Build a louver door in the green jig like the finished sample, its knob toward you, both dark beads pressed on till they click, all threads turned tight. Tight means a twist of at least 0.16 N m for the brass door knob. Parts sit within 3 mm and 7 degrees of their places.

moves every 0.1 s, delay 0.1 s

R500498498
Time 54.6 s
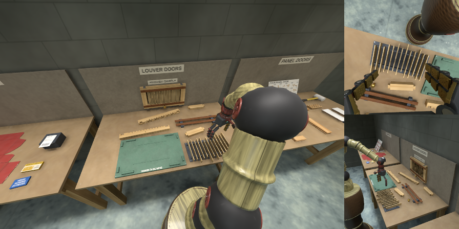C542 R575661376500600500412500453132e543538293 E472542

B502496495
B507486483
B513473468
R503501503 B518461455
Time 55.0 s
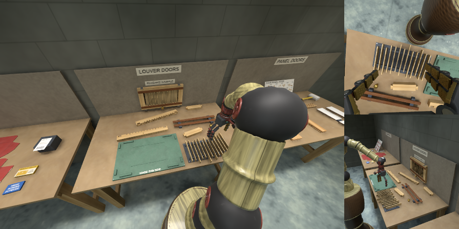C542 R576660377501600500412501453132e543538294 E472542

B521452446
B523448441
B523449441
B521454447
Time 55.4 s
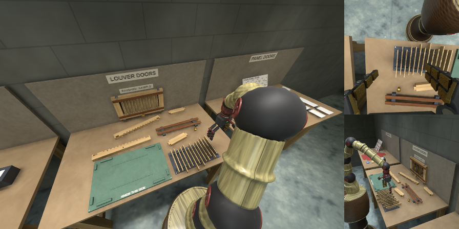C542 R575662376500600499412500453132e540539290 E472542

B517464458
B511476472
B505489488
hold
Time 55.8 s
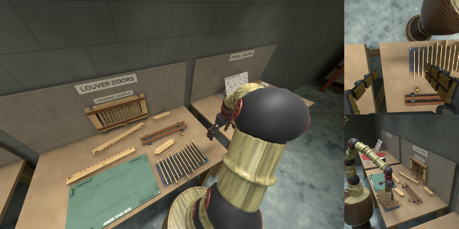C542 R574662375500600499412499453132e540538289 E472542

hold
hold
hold
hold
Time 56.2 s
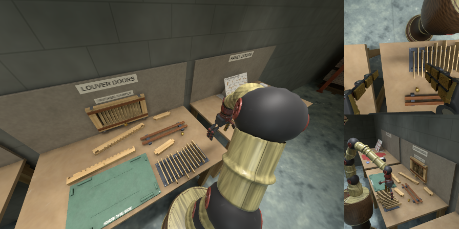C542 R575661376500600500412500453132e543538293 E472542

hold
hold
hold
hold
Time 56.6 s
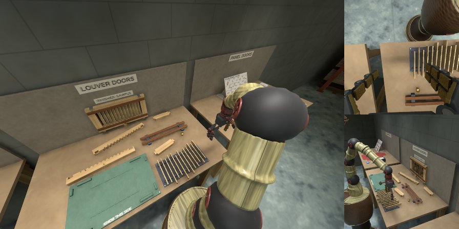C542 R575661376500600499412500453132e542538293 E472542

E502501
E518511
E548529
E582550
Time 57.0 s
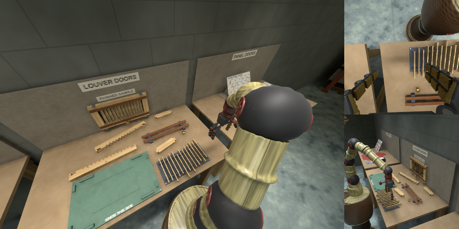C543 R581661373500600499410500456132e545538291 E474544

E607565
E615570
E603564
E574546
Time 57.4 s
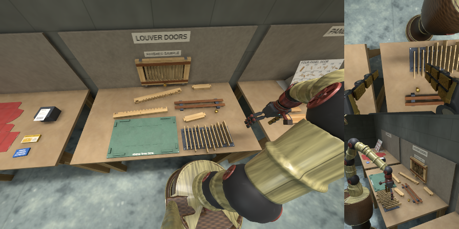C559 R633656328500600499400500499132e566533269 E499559

hold
hold
hold
hold
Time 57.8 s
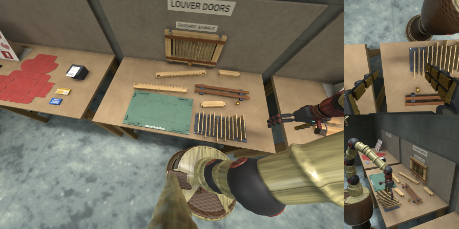C566 R649655302500600500402500518132e571532257 E511566

hold
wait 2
R496499501500501500460
R491499504500502500460
R482501509500504500460
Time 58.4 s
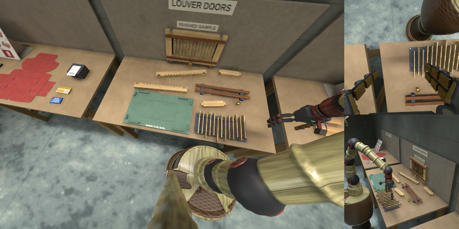C566 R648655302500600499402500519132e571532256 E511566

R471503515500506500500
R462504522500508500460
R456505526501510500460
R454505527501511500460
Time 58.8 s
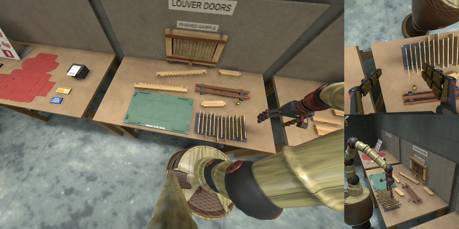C566 R635657310500600499404501530113e566531257 E511566

R453505526501511501460
R454505527501511501465
R454506527501511501500
R453506527501510501500
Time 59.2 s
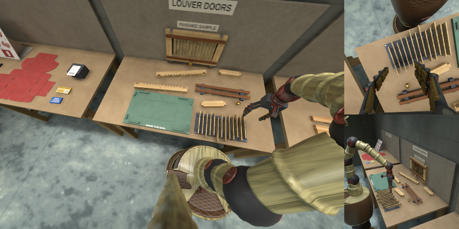C566 R615660322501600499411501545076e560530257 E511566

R453506527501510501500
R453506527501511501500
R454506527501511501500
R454506528501511502500
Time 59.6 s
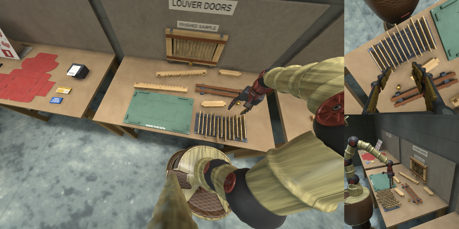C566 R595663334501600499420502559064e556530259 E511566

R454506528501511502500
R454506528501511501500
R454506527501511501500
R454506527501511501500
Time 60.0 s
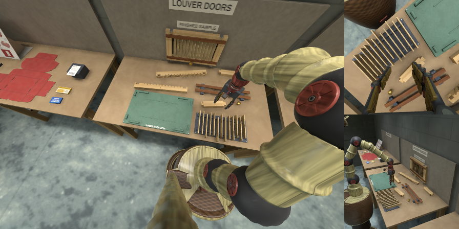C566 R575666346501600499431502572064e554532266 E511566

R455506527501511502500
R455506527501511502500
R455506527501511501500
R455506527501511501500
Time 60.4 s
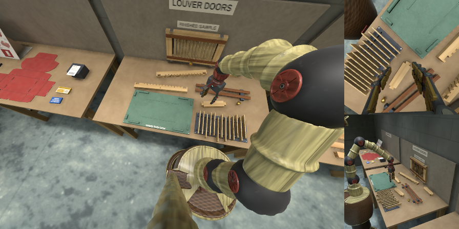C566 R555669358501600499444501583064e550534275 E511566

R455506527501511501500
R455506527501511501500
R455506527501511502500
R455505527501511502500
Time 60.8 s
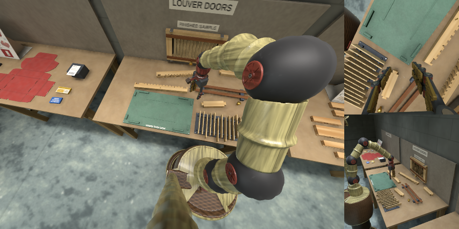C566 R536673369501600499458502591064e544538286 E511566

R455505528501510501500
R455505528501510501500
R455506527501511501500
R455506527501511501500
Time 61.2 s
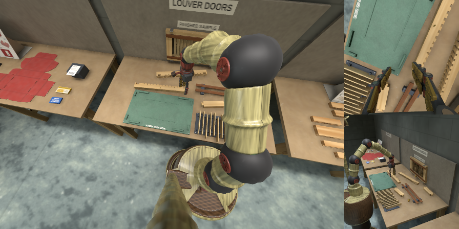C566 R516676381501600499473501596064e535544297 E511566

R455506527501511501500
R455505528501511501500
R456506527501511501500
R456505528501511501500
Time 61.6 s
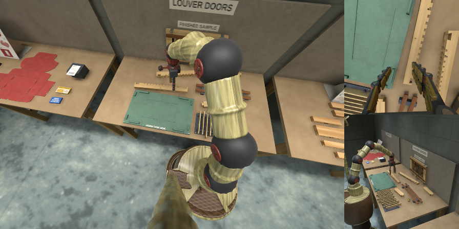C566 R496679393501600499490501599064e526553307 E511566

R456506527501511501500
R458507525501510501500
R462511522501509501500
R474515516502507501500
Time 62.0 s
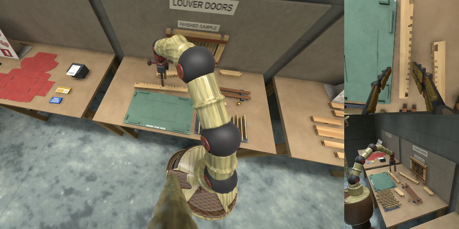C566 R477683405501600499506501600064e516565317 E511566

R487519508501504501500
R497514502
R501507500
hold
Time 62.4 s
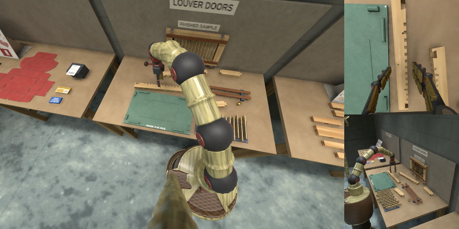C566 R472690408501600499511501599064e511573322 E511566

hold
hold
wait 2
R502497498
hold
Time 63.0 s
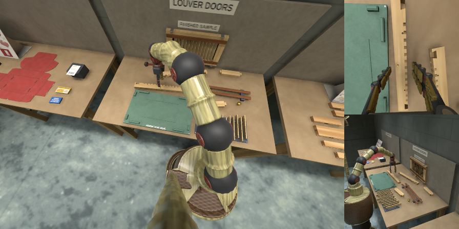C566 R472690408500600500511500599064e511573322 E511566

hold
R501498498
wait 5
R501502498
R501508498
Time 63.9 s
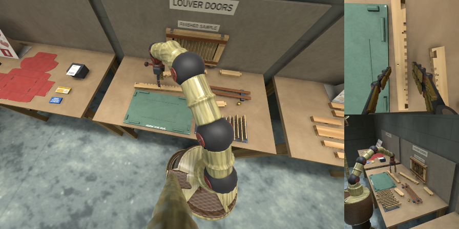C566 R472690408500600500511500599064e511573322 E511566

R502520497
R502529497501500500500
R502530497
R502525498501500500460
